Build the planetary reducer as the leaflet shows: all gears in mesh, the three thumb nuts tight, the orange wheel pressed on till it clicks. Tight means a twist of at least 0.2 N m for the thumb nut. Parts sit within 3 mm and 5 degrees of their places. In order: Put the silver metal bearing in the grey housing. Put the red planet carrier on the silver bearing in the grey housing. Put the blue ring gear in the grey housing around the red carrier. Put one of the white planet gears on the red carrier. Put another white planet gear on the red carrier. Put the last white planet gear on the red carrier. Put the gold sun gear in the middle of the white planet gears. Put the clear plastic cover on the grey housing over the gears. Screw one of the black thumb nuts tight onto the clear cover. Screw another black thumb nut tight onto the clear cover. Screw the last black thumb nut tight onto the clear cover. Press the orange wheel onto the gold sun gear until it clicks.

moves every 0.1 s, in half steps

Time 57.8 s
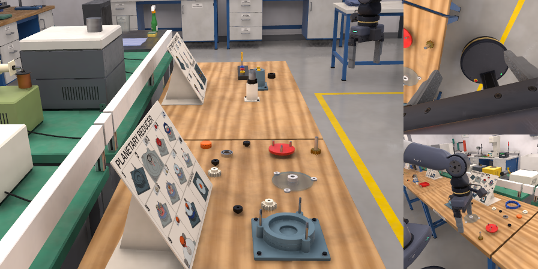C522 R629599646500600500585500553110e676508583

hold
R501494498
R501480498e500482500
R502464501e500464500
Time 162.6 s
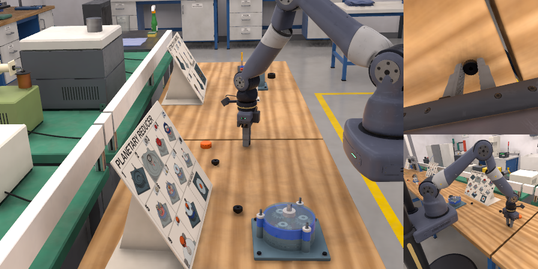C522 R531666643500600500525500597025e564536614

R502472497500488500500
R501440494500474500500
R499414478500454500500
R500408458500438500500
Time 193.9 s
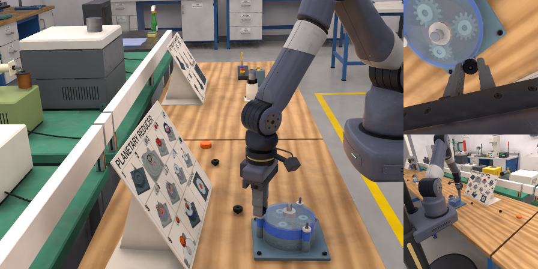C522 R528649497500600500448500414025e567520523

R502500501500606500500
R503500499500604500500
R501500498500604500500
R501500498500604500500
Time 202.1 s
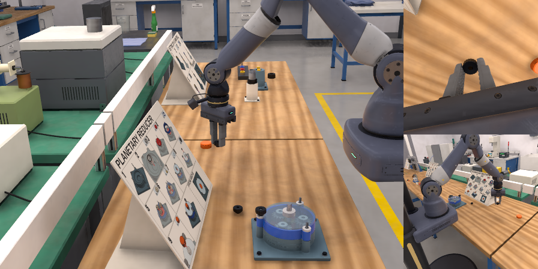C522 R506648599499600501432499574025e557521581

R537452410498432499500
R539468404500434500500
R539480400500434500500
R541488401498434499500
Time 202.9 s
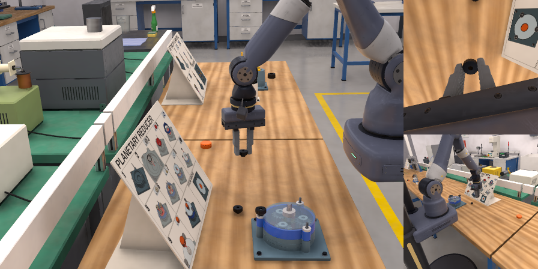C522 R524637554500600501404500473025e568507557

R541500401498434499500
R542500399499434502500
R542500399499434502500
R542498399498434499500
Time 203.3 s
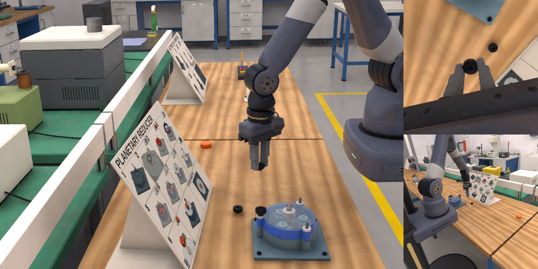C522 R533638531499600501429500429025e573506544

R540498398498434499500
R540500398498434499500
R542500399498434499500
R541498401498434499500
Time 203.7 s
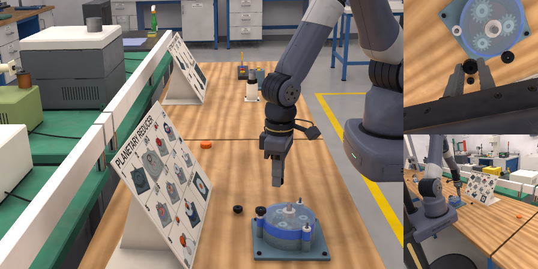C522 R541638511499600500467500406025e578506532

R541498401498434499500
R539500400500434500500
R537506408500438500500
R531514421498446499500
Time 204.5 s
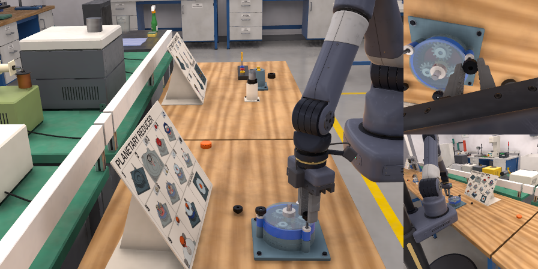C522 R553644481500600500540500408025e582514514

hold
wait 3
R501498503
R500498504
hold
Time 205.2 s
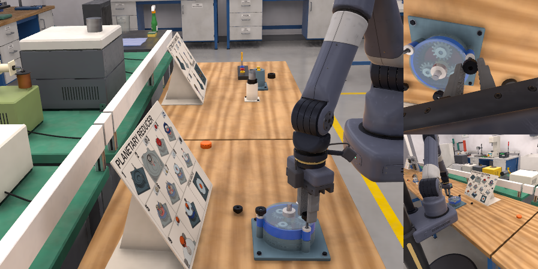C522 R552644481500600500540500408025e582514514

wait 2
R502500501
R501502503
R501502503
R501502503
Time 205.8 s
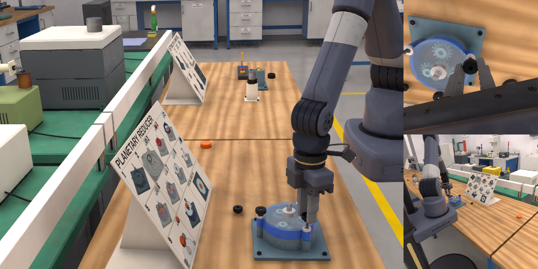C522 R552644481500600500540500408025e582514514

R501502503
R501504503
hold
R502502501
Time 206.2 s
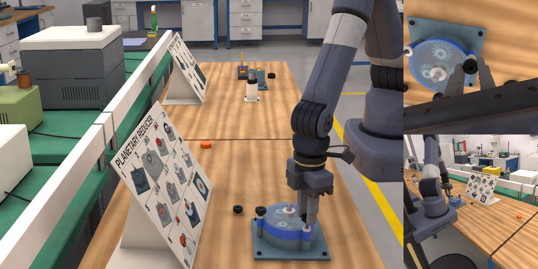C522 R552645481500600500540500408025e581514514

R500504500
R500508500
R501510503
R501510503
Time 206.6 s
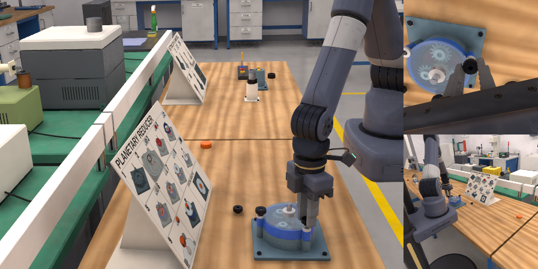C522 R552647481500600500540500408025e580516513

R501510503
hold
R501498503
R499498502
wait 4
R499498502500508500500
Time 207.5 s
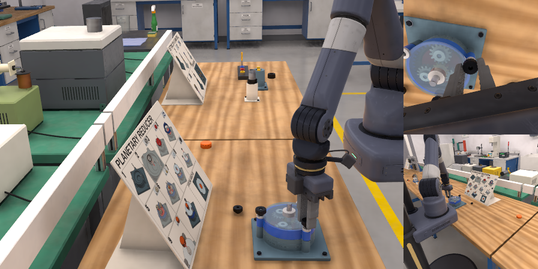C522 R552648481500600500540500408025e580516513

R499498502499544502500
R499498502499584502500
R499498502500602500500
R499498502500606500500
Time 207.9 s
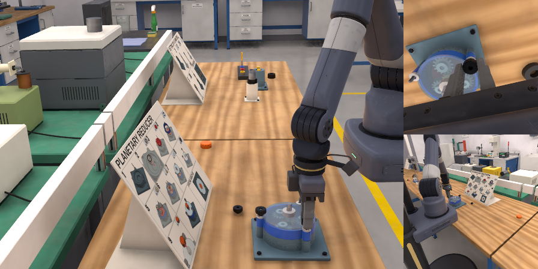C522 R552648481500600500488500401025e580516513

R500498500500604500500
R500498500500606500500
R500500500500606500500
R500500500500606500500
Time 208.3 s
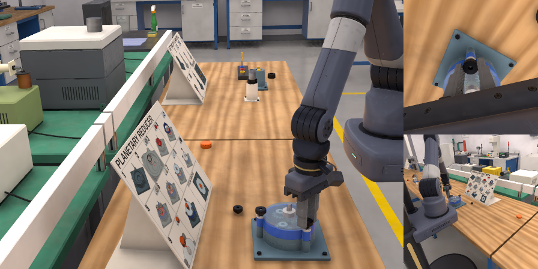C522 R553648482500600500420500440025e580516513

R500498500500604500500
R500498500500604500500
R500498500500604500500
R498498499499604502500
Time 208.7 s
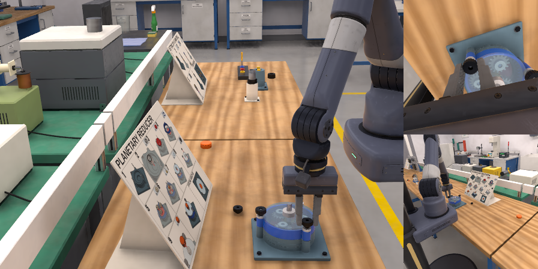C522 R553648482500600500401500516025e580516513

R498498499499604502500
R498498499499606502500
R498498499499606502500
R498498499500606500500
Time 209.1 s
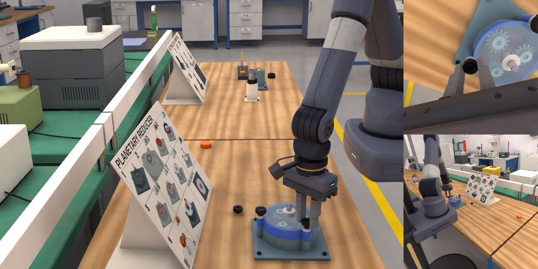C522 R553648481500600500442500582025e580516513

R498498499500606500500
R498500499499604502500
R497498501501604503500
R497498501502604501500
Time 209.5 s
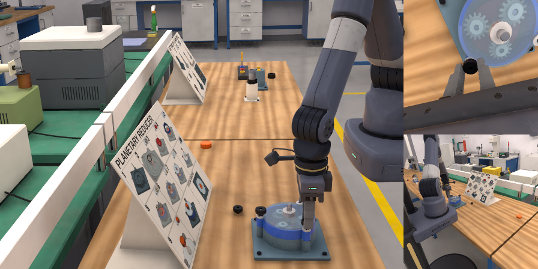C522 R553648481500600500519500598025e580516512

R497498501500606500500
R497498501499606502500
R497500501500604500500
R497500501500604500500
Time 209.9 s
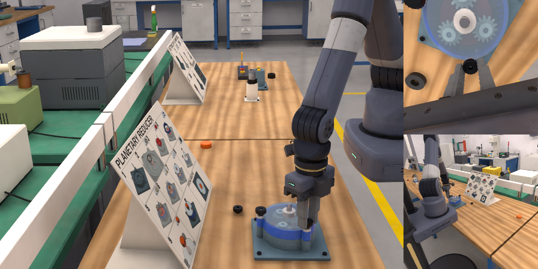C522 R553648481500600500578500563025e580516512

R497498501499604502500
R497498501500606500500
R497498501500606500500
R499498502501598503500
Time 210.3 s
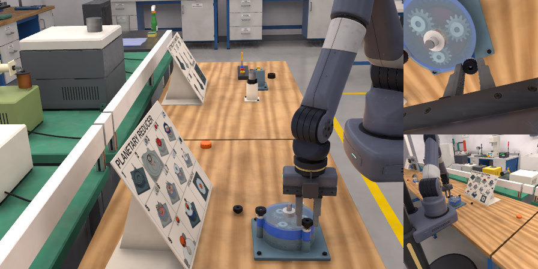C522 R553648481500600500598500478025e580516512

R499498502500560500500
R499498502500522500500
hold
hold
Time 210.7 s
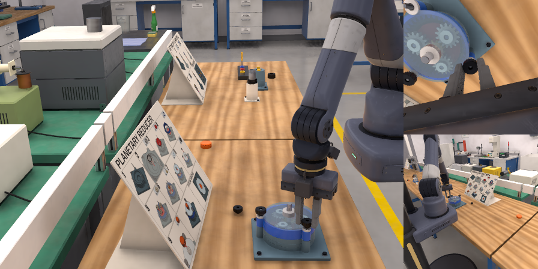C522 R553648481500600500588500452025e580516512

R499498502500452500514
R499498502500406500507
R501500503500390500500
R502500504499390502500
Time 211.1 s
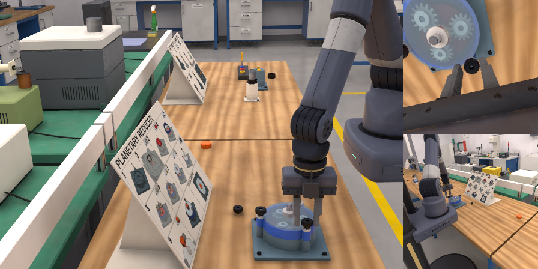C522 R552648481500600500600500506032e580516512

R501498503499392502500
R502498501500392500500
R502498501500392500500
R501498503500390500500
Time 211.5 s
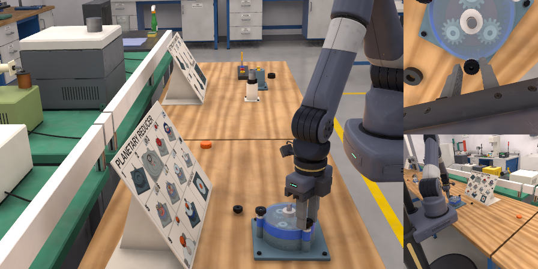C522 R552648481499600500563500577032e580516512

R501498503500390500500
R502500501500390500500
R502500501500392500500
R501500503500392500500
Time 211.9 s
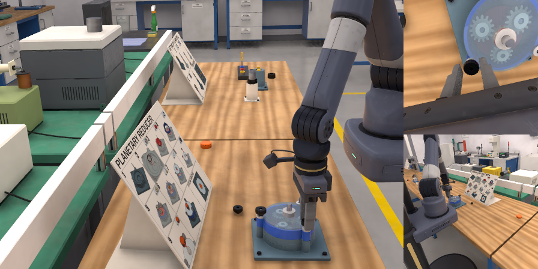C522 R552648481500600500495500600032e580516512

R501498503500392500500
R501498503500390500500
R500498500500390500500
R500500500500392500500
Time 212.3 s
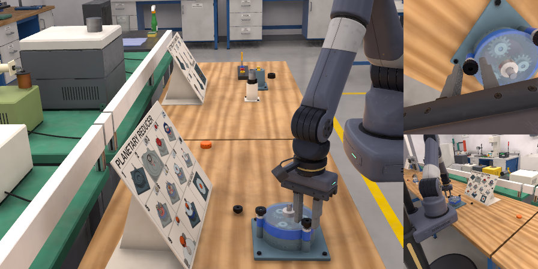C522 R552648481500600500417500555032e580516513

R501500503500392500500
R501498503500392500500
R501498503500390500500
R502498501499390502500
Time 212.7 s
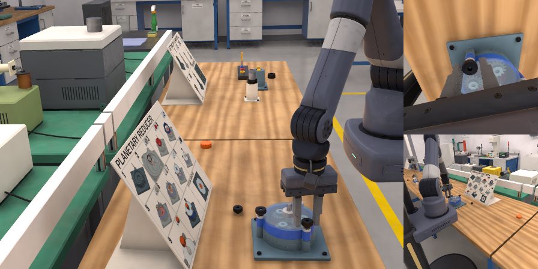C522 R552648481500600500403500476032e580516513

R502498501499390502500
R502498501500390500500
R501500503500392500500
R501500503500392500500
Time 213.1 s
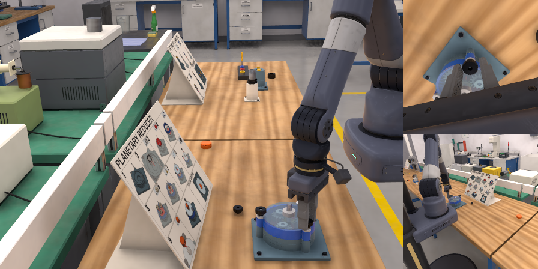C522 R552648481500600500452500412032e580516513

R501498503500390500500
R500498500500390500500
R500498500500392500500
R501500503500408500483
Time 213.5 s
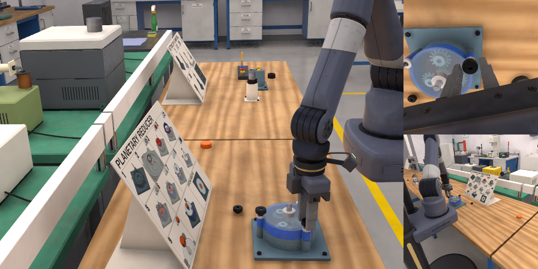C522 R552648481500600500533500406032e580516512

R501498503499484502500
R501498503499566502500
R502498501500602500500
R502498501500610500500
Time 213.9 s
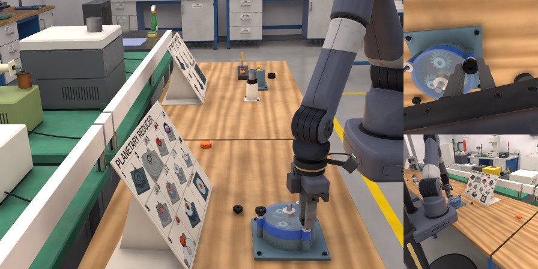C522 R552648481500600500518500402025e580516512

R502498501500610500500
R502498501500608500500
R500498500499610502500
R500498500499610502500
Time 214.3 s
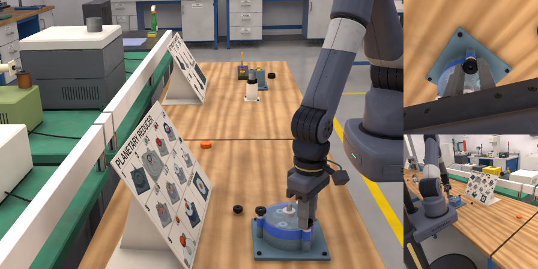C522 R552648482500600500431500428025e580516512

R501498498500608500500
R501498498499608502500
R499498497499610502500
R499498497499610502500
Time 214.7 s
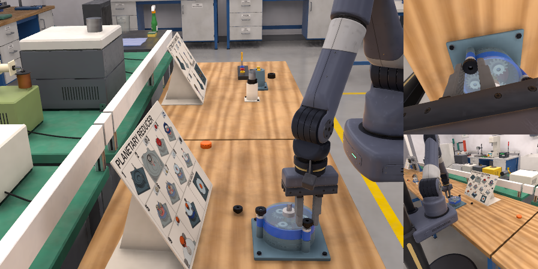C522 R553648482500600501400500502025e580516512

R498498499499610502500
R498498499499610502500
R497498498499608502500
R497498498499608502500
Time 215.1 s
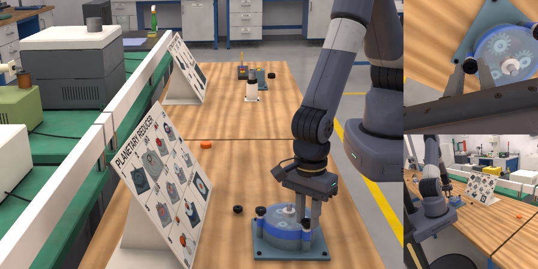C522 R553648482500600500427500568025e580516512

R497498498499610502500
R496498500499608502500
R496498500501608503500
R496498500501610503500
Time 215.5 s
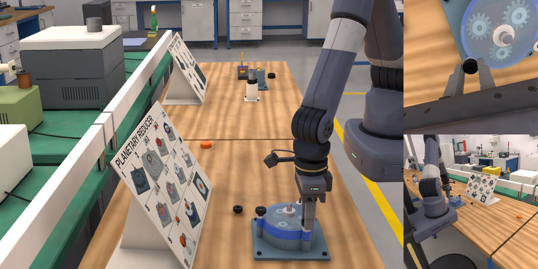C522 R553648481500600500511500599025e580516512

R496498500501610503500
R497498501499608502500
R496498502499608502500
R496498502500610500500
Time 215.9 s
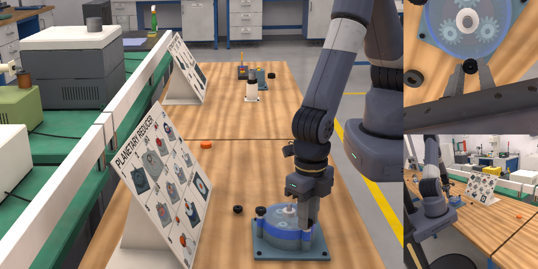C522 R553648481500600500581500559025e580516512

R496498502500610500500
R498498503502608501500
R498498503502608501500
R498498503500602500500
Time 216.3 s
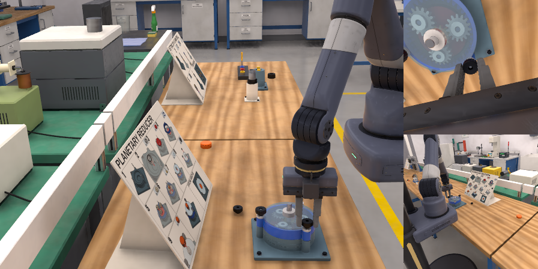C522 R553648481500600500599500490025e580516512

R498498503500564500500
hold
hold
R501498503500500500500
hold
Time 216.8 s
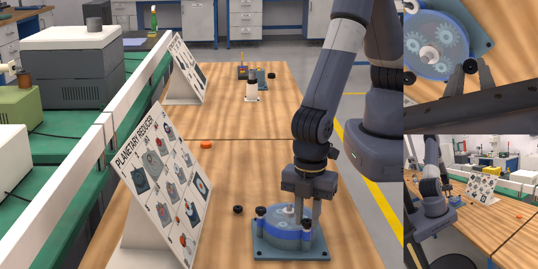C522 R553648481500600500588500453025e580516512

hold
R501498503500454500515
R501498503500408500507
R499498502500390500500
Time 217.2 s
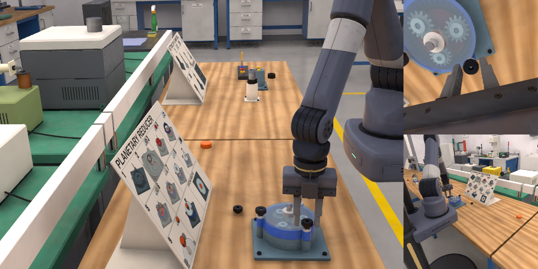C522 R552648481500600500600500496032e580516512

R499498502500390500500
R501498503500392500500
R502498501500390500500
R502500501500392500500
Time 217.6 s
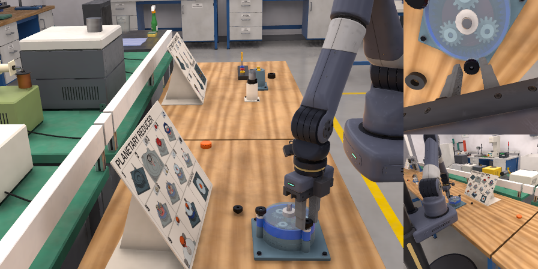C522 R552648481500600500570500571032e580516512

R501500503500392500500
R501498503500392500500
R502498501500392500500
R502500501500390500500
